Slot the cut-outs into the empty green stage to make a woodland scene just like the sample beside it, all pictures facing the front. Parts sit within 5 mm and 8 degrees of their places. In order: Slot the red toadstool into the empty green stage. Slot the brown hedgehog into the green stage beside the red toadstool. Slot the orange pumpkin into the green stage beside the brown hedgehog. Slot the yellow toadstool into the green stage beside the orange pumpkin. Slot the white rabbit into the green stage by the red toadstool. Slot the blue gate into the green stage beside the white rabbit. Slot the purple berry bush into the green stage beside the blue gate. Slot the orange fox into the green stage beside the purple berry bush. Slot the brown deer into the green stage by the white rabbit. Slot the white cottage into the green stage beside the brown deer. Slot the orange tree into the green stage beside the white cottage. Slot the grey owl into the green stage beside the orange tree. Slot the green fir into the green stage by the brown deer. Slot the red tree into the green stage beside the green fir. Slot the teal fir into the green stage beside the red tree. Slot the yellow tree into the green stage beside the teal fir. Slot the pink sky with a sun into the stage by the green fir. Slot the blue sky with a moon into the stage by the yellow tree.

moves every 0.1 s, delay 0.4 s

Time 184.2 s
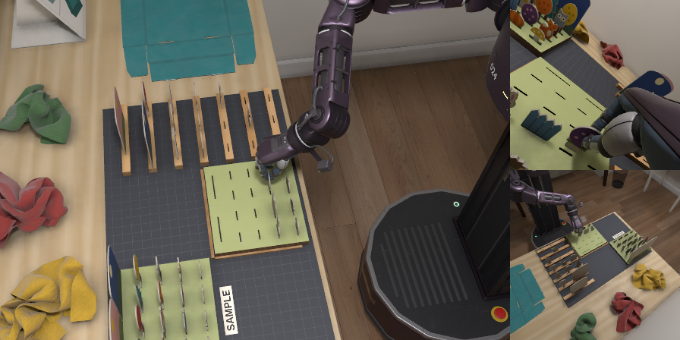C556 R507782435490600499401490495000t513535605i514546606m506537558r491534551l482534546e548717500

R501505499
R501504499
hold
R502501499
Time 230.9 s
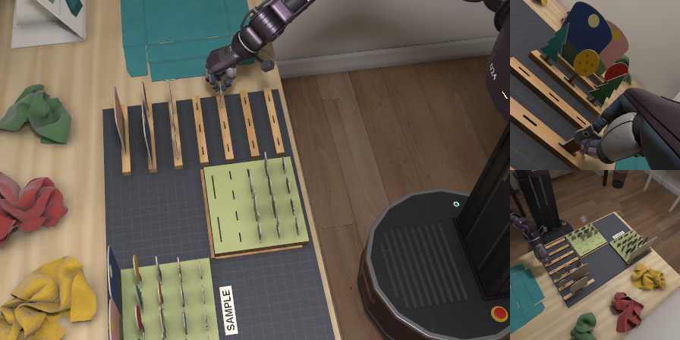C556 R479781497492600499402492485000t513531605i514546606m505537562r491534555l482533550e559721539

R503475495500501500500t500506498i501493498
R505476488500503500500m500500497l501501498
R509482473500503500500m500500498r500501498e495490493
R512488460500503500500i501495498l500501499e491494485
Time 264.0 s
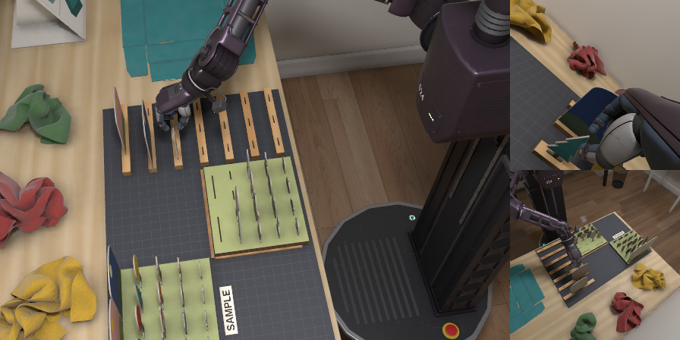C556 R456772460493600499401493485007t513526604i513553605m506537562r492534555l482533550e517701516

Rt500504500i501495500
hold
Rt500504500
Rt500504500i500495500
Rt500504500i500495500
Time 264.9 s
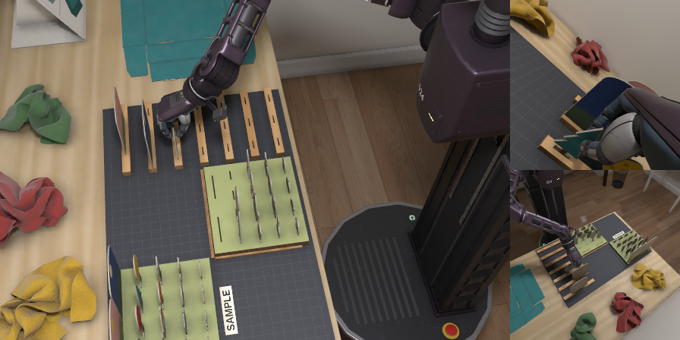C556 R456777460493600499401493485000t513530604i514548605m506537562r492534555l482533550e516705515

R505475496501502500500m500500497r500500498e502482500
R510476491501503500500t500505499
R520482481500504500500m500500497r500500498l500500498
R530488472500504500500r500500498
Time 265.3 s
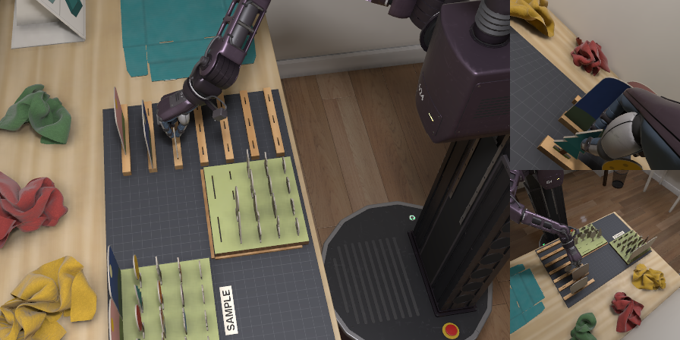C556 R456776460493600499401493485000t513532605i514545606m506537562r492534555l482533550e516705515

R539493466500505500500
R542495463500505500500e494493477
R543497461500504500500t501505499m500500499r499501499l500501499e493494471
R542498462500503500500e493495466
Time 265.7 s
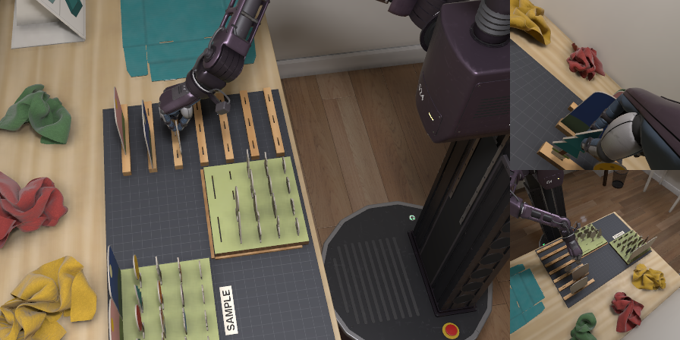C556 R459768457493600499401493488000t513532604i514544605m506537559r492534553l482533548e516699515

R538501466500502500500e495491465
R531506473e497491467
R520512483e497500478
R510515492e497509489
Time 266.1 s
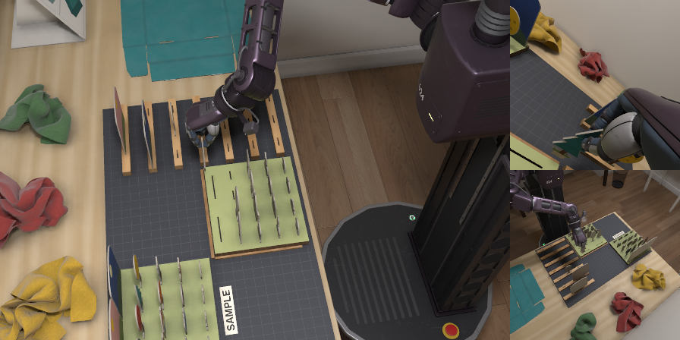C556 R474766444493600500400493494000t513533605i514544605m506537558r492534552l482533547e514696506

R503511497
hold
R501500499
hold
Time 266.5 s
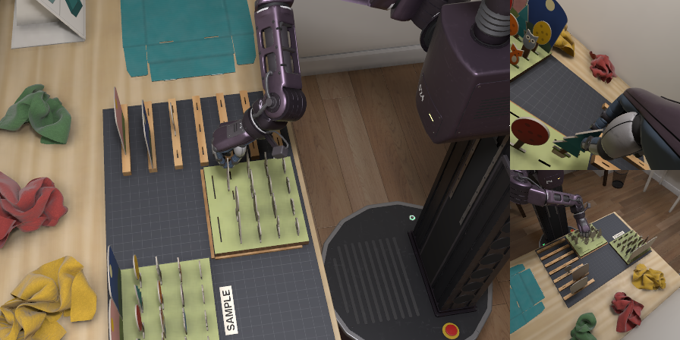C556 R486768433492600500400492496000t513533605i514544605m506537557r491534551l482534546e513694495

hold
R503503500501500498500
R504505500501499497500
R504504500
hold
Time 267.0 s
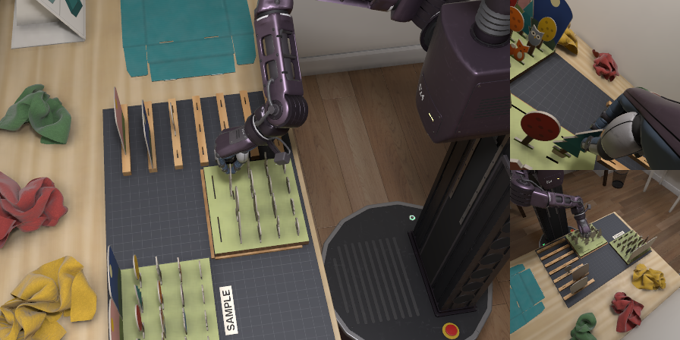C556 R487771432493600500400493496000t513533605i514544605m506537557r491534551l482534546e512696494

hold
hold
R501500499499500501500
R501501499
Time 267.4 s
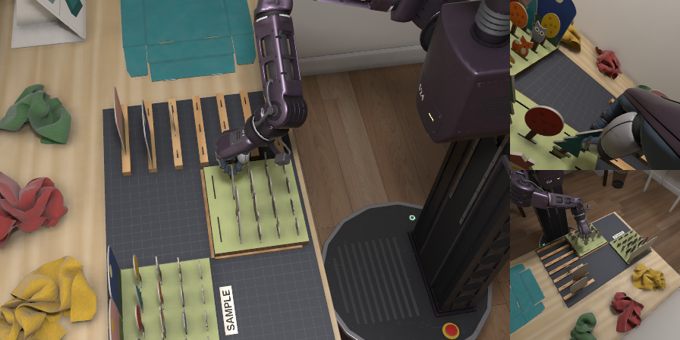C556 R488772433495600500400496495000t513533605i514544605m506537557r491534551l482534546e512697494

R501502499
R500503499
R500503499
R501503499
R501503499
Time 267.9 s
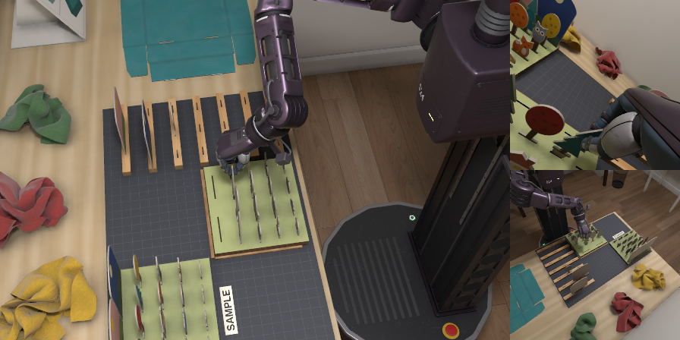C556 R488772433495600499400495495000t513533605i514544605m506537557r491534551l482534546e512697494

R501504499
hold
R501501499
hold
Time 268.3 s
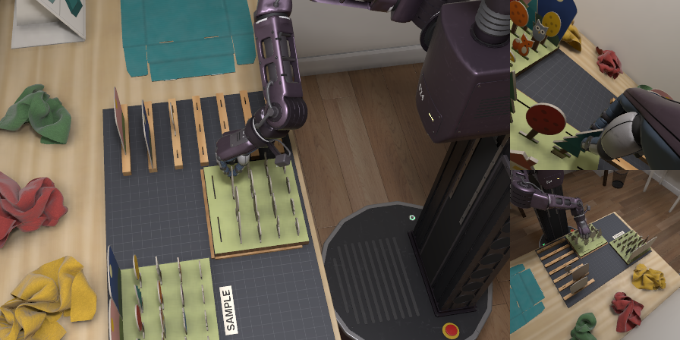C556 R488773433495600499400495495000t513533605i514544605m506537557r491534551l482534546e512698494

hold
R501504499
R501508499t501504498i500497499
R501508500t500501500i500499500
R501503500t500499500i500501500
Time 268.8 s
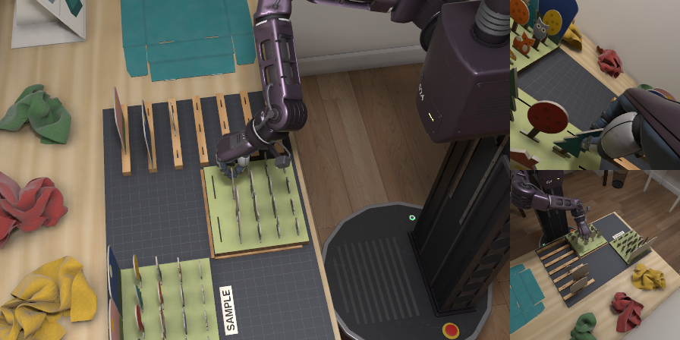C556 R488775433495600499400495495000t513533605i514544605m506537557r491534551l482534546e512699494

Rt500497500i500503500
Rt500495500i500505500
Rt500493500i499508500m500500502r500500502l500500501
Rt500495500i499506500m500500504r500499502l500499502
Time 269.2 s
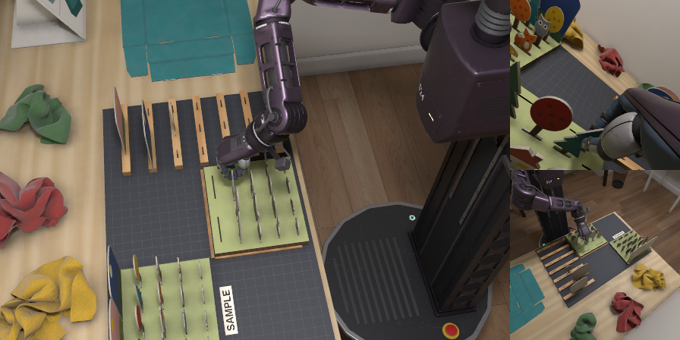C556 R488777433495600499400495495000t513533605i514545606m506537557r491534551l482534546e511701494

Rm500499503r500499503
Rm500499503r500500502l501499502
Rm499500502r500500502
Rl501500501
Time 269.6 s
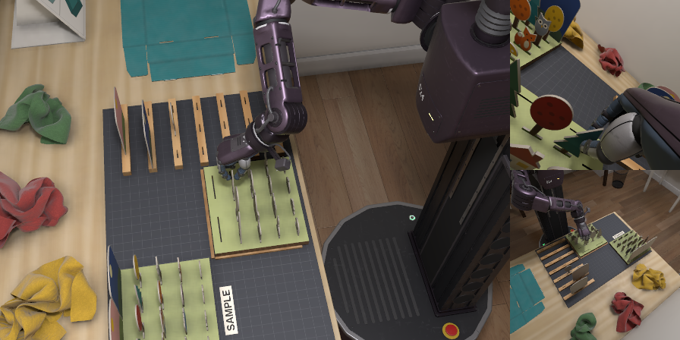C556 R488777433495600499400495495003t513528605i514549606m506537557r491534551l482534547e511701494

R501499499r500500501l500500501
R501497499
R501488499
R501478499e503482502
R500471500500499500500
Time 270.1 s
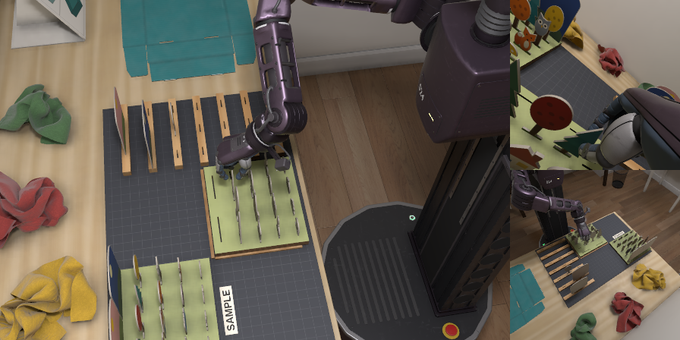C556 R488777433495600499400495495007t513526605i513553606m505537562r491533555l482532549e511701494

R498470503500498500500
R490476514500497501500
R481485525500497501500
R473493536500497501500e509494537
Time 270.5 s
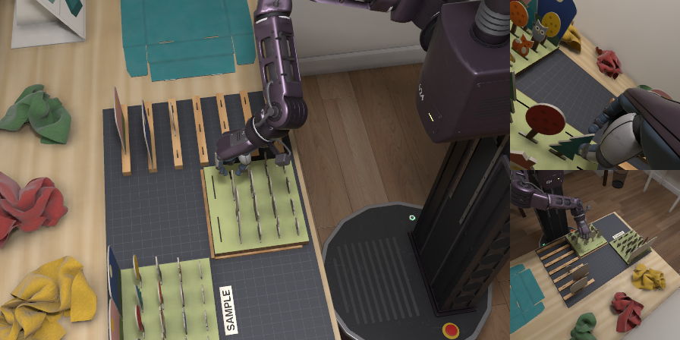C556 R488772433495600499400495495007t513525605i513553606m505537562r491534555l482532550e512698494

R467497543500497500500
R464499546501497501500
R464499546501497501500
R464499546500497501500e512511535
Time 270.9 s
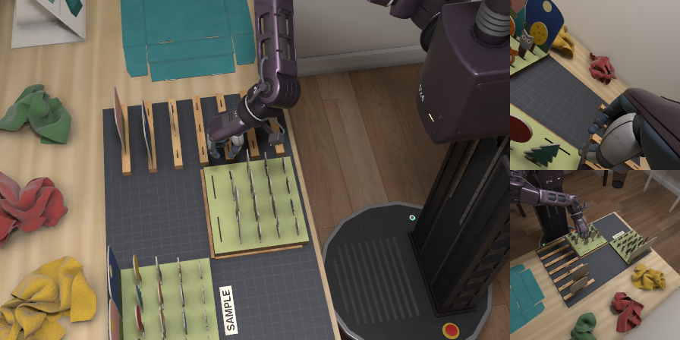C556 R483764439494600499401494491007t513525605i513553606m505537562r491534555l482532550e514692501

R465500546500497501500e512512532
R467502544e509511523
R470503539e507511517
R478508528e504516512
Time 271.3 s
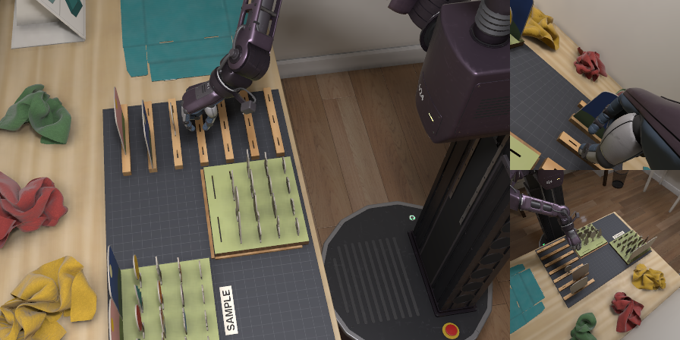C556 R468763457493600499401493487007t513525605i513553606m505537562r491534555l482532550e518693516

R487513517
R495510507
R499504502
hold
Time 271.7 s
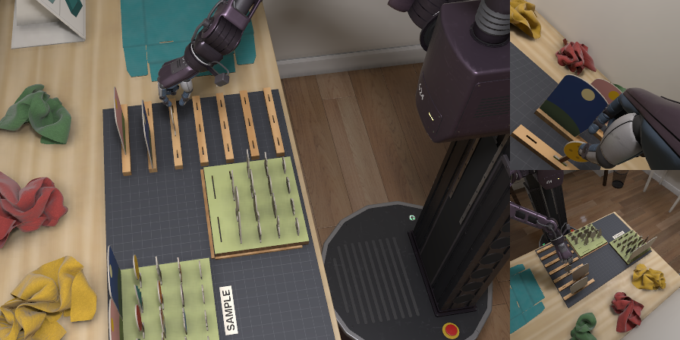C556 R456765473493600499401493485007t513525605i513553606m505537562r491534555l482532550e522697526

hold
hold
hold
R501499498
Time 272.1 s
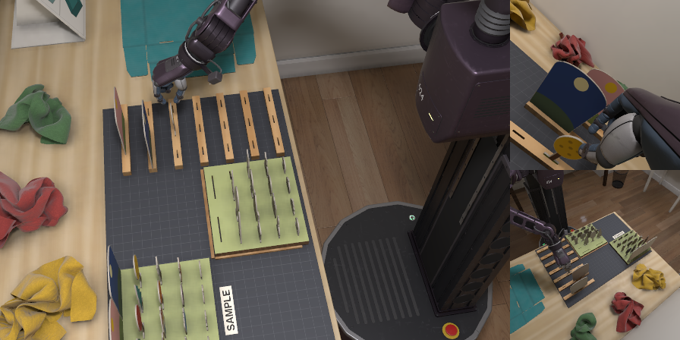C556 R453768476493600499401493485007t513525605i513553606m505537562r491534555l482532550e522701527

hold
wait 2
R501509499
R501518499
R501522500
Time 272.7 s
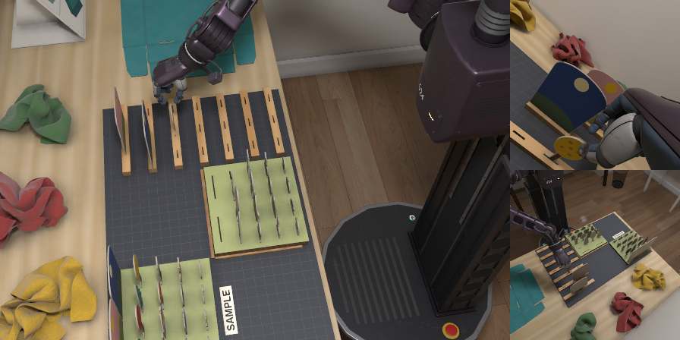C556 R453768476493600499401493485007t513525605i513553606m505537562r491534555l482532550e522701527

R501519500
R502511500
R502504499
hold
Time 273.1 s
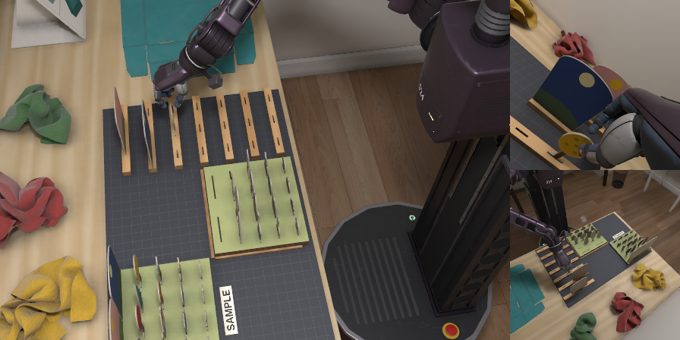C556 R453772476493600499401493485007t513525605i513553606m505537562r491534555l482532550e521703527

Rt500506500i501494500
hold
Rt500506500i501494500
R501499499t500506500i500494500
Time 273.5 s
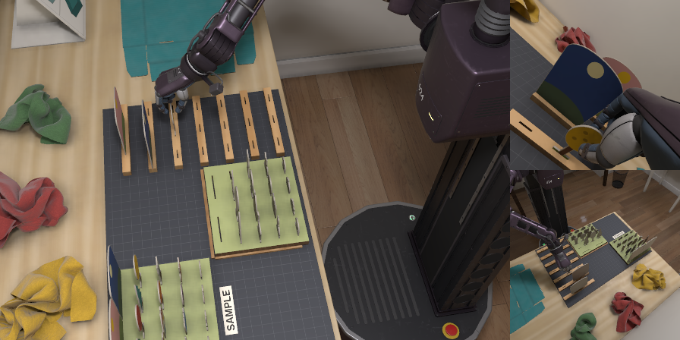C556 R453776476493600499401493485007t513525605i513553606m505537562r491534555l482532550e521706526

Rt500505500i500494500
hold
Rt500505498i501494498m500500499r500500499l500501499
Ri501496498m501500497r500500498l501501498
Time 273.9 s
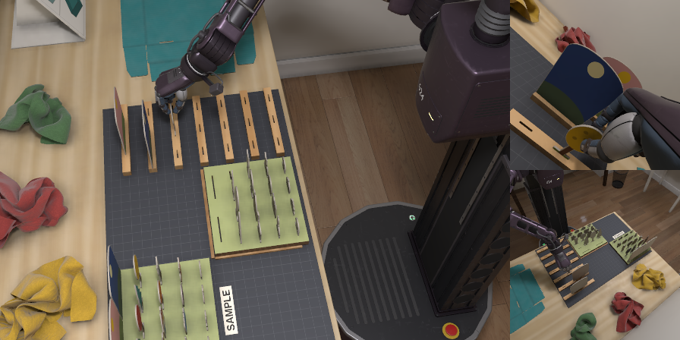C556 R453777476493600499401493485000t513531605i514547606m505537562r491534555l482532550e521706526

R501498499
R501489499t501506498m500500497r500500498l501500498
R502479498
R505474495500501500500
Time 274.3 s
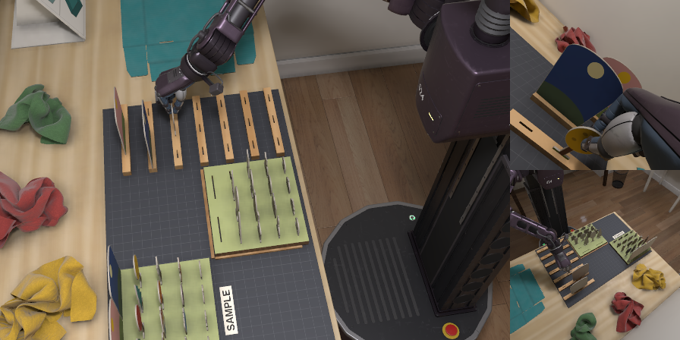C556 R453776476493600499401493485000t512532605i514543605m505537562r491534555l482533549e521706526

R511476490500503500500i500499499m500500499r500501498l500500499e502484500
R521482479500504500500
R532489469500505500500
R539494461500505500500
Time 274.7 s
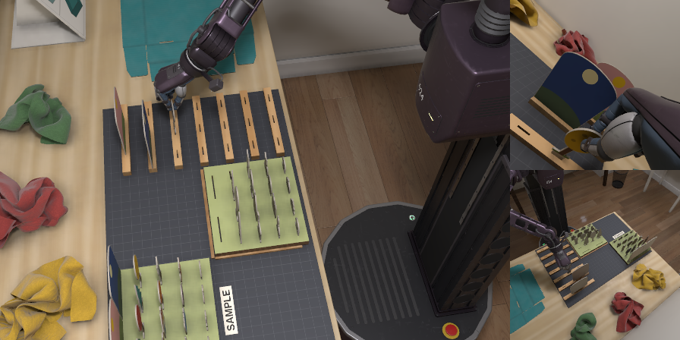C556 R453772476493600499401493485000t513531605i514542605m505537558r492534553l482533547e521704527

R542496458500504500500
R542497458501504500500e489493476
R542498459500504499500
R538501463e489493470
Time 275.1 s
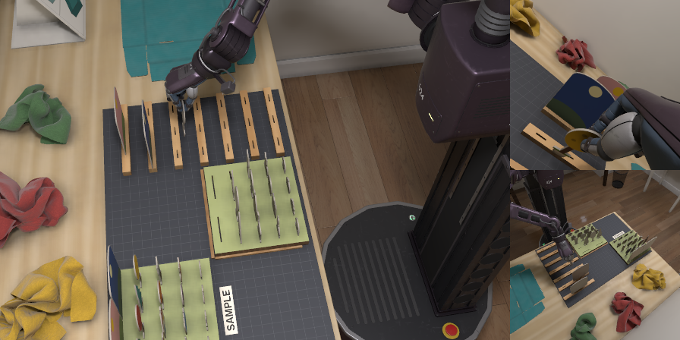C556 R462766468493600499401493491000t513531605i514542605m505537558r492534551l482533547e521700526

R532505469e491491470
R520511480
R510514490
R504512496
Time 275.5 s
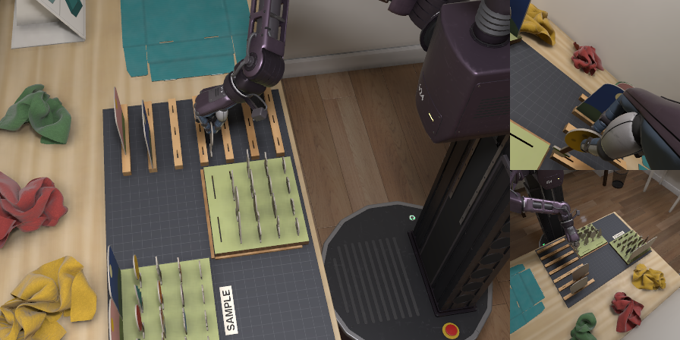C556 R478765452493600500400493496000t513531605i514542605m505537558r492534551l482533547e517698517

hold
hold
hold
hold
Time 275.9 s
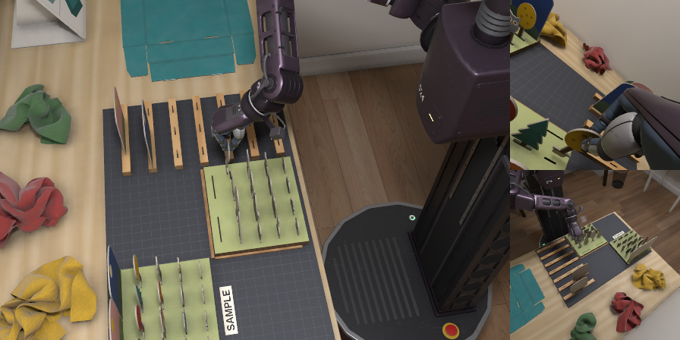C556 R485769445493600500400493496000t513531605i514542605m505537558r492534551l482533547e515697508

hold
R501503500501500497500
R501505500501500494500
R501504500501500495500
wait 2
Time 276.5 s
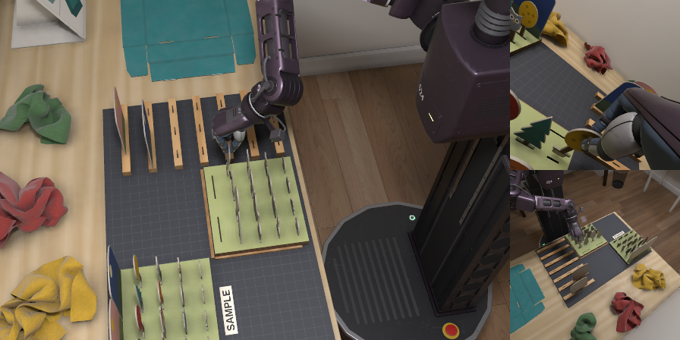C556 R485770445493600500400493496000t513531605i514543605m505537558r492534551l482533547e514698508

hold
R501500499500499500500
R501501499499499500500
R501502500
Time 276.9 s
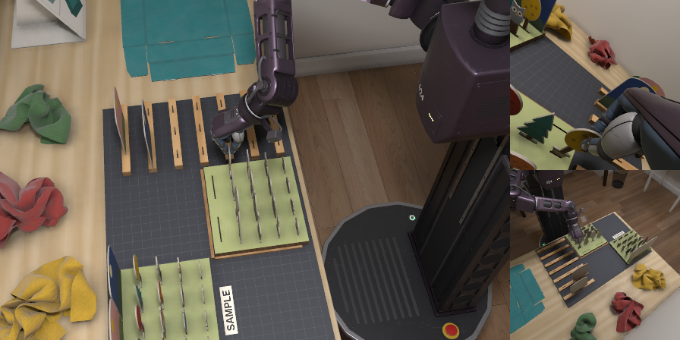C556 R485771445499600501400499496000t513532605i514543605m505537558r492534551l482533547e514699508

R501502500
R501503499
R501504499
R501504499
R501503499
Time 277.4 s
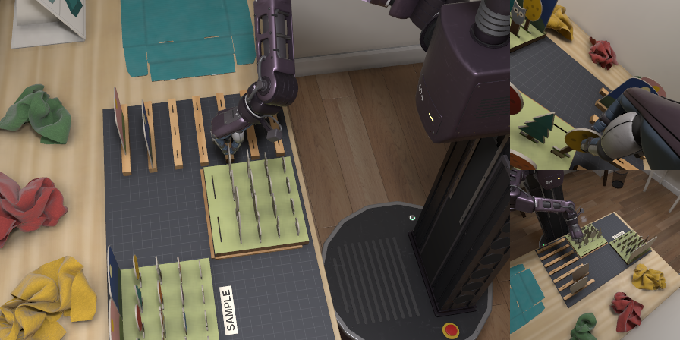C556 R485772445499600500400499495000t513532605i514543605m505537558r492534551l482533547e514699508

R501502499
hold
hold
hold
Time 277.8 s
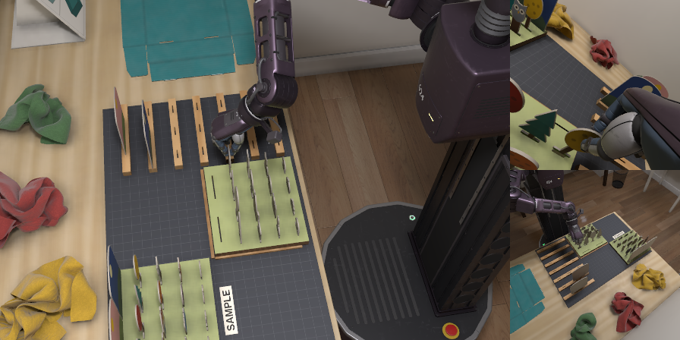C556 R485773445499600500400499495000t513532605i514543605m505537558r492534551l482533547e514700508

R501504499
R501507499t501505498i500499499
R501506500t500502500i500499500
R501502500t500499500i500501500
Rt500497500i500503501
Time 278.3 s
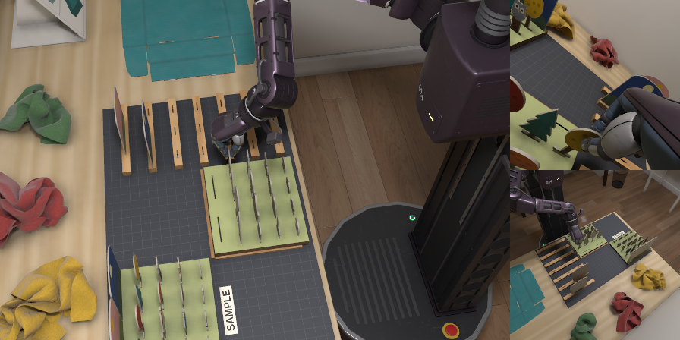C556 R485774445499600500400499495000t513532605i514543605m505537558r492534551l482533547e514701508

Rt500495500i499506501
Rt500492499i498514500m500500502r500500502l500500501
Rt500495499i498510499m500500503
Rt500499500i499506499m500500504r500500503l500500502
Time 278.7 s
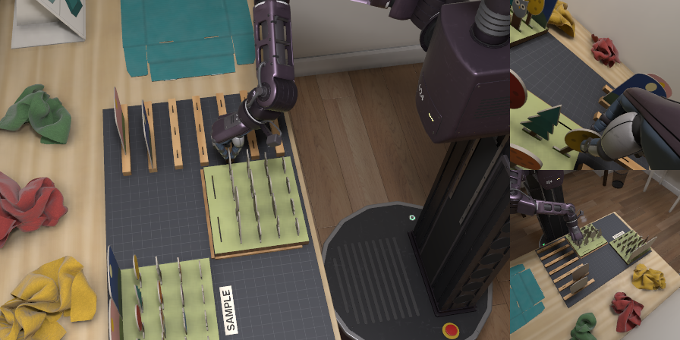C556 R485776445499600500400499495000t512530605i514543605m505537558r492534551l482533547e514702508

Rt500501500i500501499m500500502
Rm500500502r500500502
Rt500501500l500500501
hold
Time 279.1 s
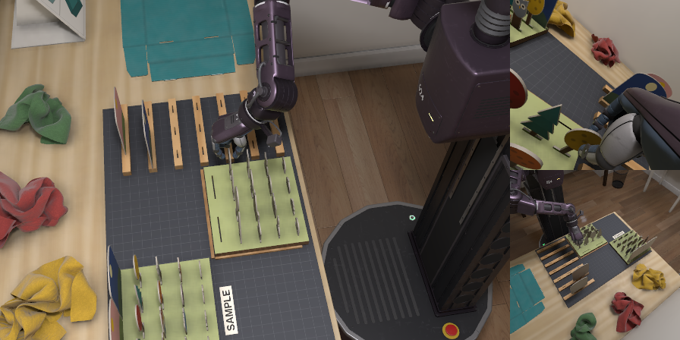C556 R485776445499600500400499495008t512524604i513553605m505537560r492534553l482533547e514702508

R501497499e500496498
R501489499r500499501l501500501e501490499
R501479499e503483504
R498470501500499500500
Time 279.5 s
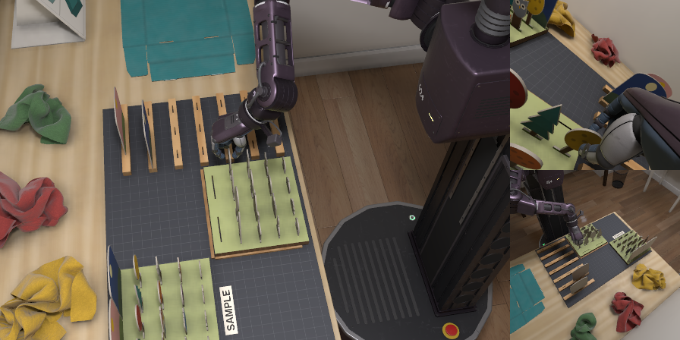C556 R485776445499600500400499495007t512525605i513553605m505537562r492534555l482533549e514702508

R493466503500498501500
R481469508500497502500
R468475514
R457482519500498501500e506493512
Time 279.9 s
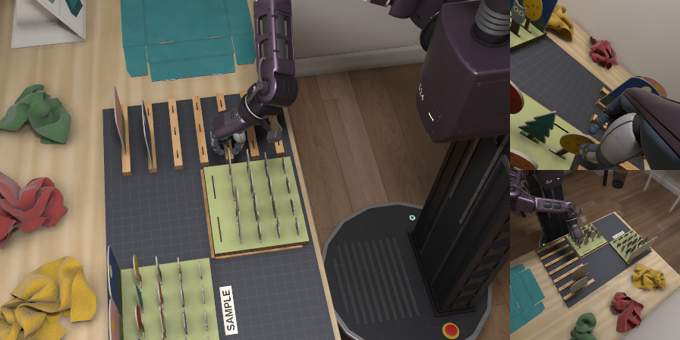C556 R485771445499600500400499495007t512526605i513553605m505537562r492534556l482533550e514699508

R451488521500497502500e504497509
R449491522500497502500
R449493523500497502500
R448493523500498502500
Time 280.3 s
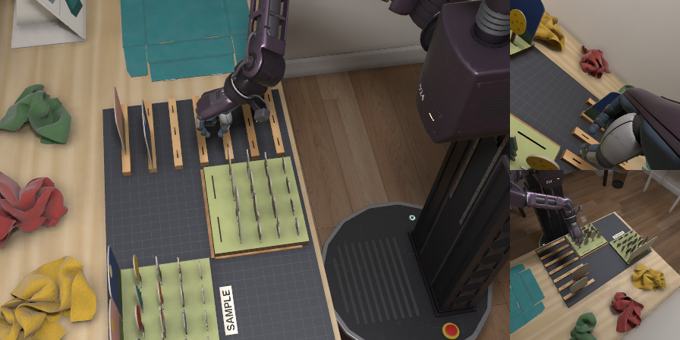C556 R476760449497600500400497492007t512525605i513553605m505537562r492533556l482533550e517693513

R448493523500497503500
R448493522
R449494522500498502500
R453496520
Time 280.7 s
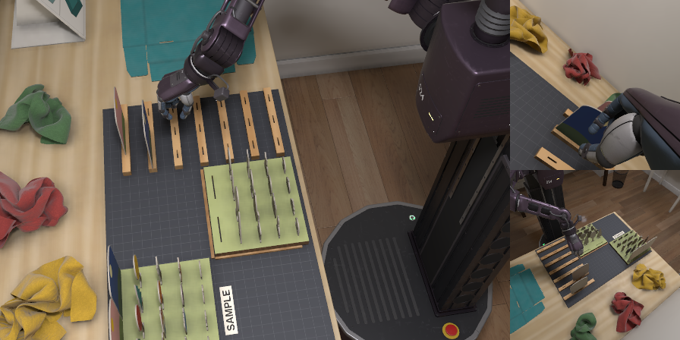C556 R456757458496600499401496488007t512525605i513553605m505537562r492533556l482533550e518693515

R458499518
R470506513
R482511507
R493510502
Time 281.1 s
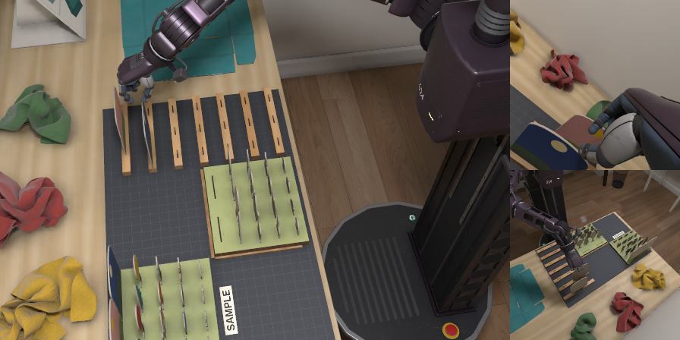C556 R436754467494600499401494485007t512526605i513553605m505537562r492533556l482533550e515698512

hold
R501500499
hold
hold
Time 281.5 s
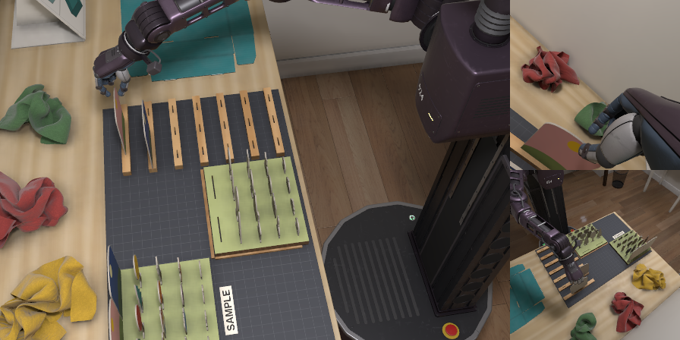C556 R425757472494600499401494485007t512526605i513553605m505537562r492533556l482533550e512705503

hold
R501508499
R501516499
R501520500
R501516500e499507498
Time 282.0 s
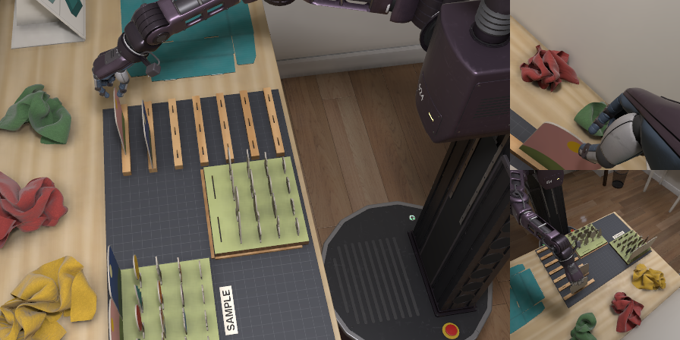C556 R424758472493600499401493485007t512526605i513553605m505537562r492533556l482533550e512706502

R502509499e500503499
R502503499e500500500
hold
Rt500506500i500496501
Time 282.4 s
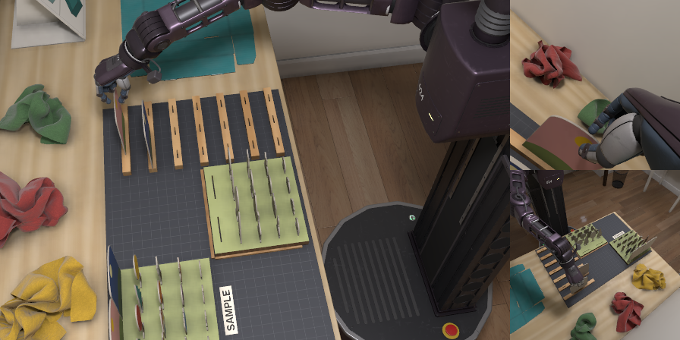C556 R424763472493600499401493485007t512526605i513553605m505537562r492533556l482533550e512709501

hold
Rt500506500i500495500
Rt500506499i501493499
R501498499t500506499i501493499
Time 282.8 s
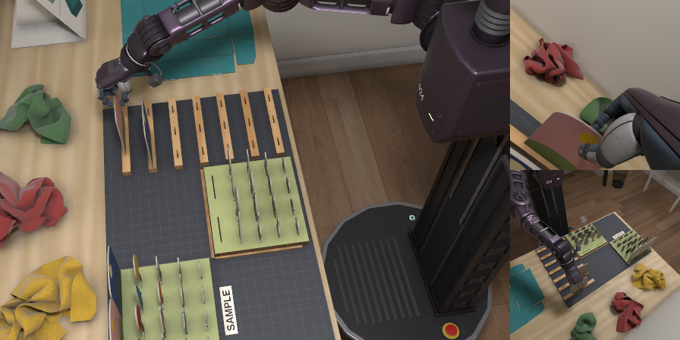C556 R425765472493600499401493485007t512526605i513553605m505537562r492533556l482533550e512710501

R501489499t500505500
R501477499t501503499i501496499m500500499r500500499
R501462499t501504498i501496498m500500497r500500498l500500498
R502451499t501507498i501493498r500500497
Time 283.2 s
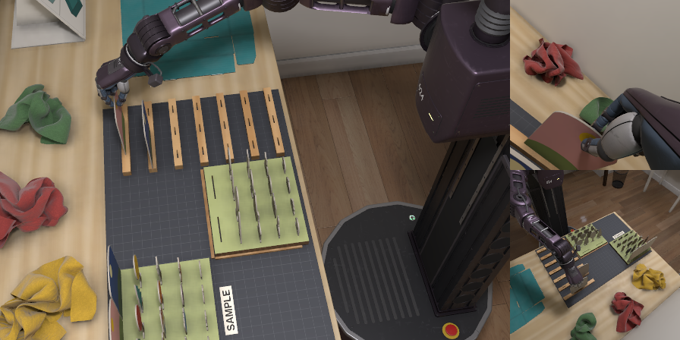C556 R424765472493600499401493485000t513533605i513547606m505537562r492533556l482533550e512710501

R502444499500501501500m500500497l500500498
R502441499500502500500m500500498r500500498l500500498e503470495
R502441498500502500500
R504443496
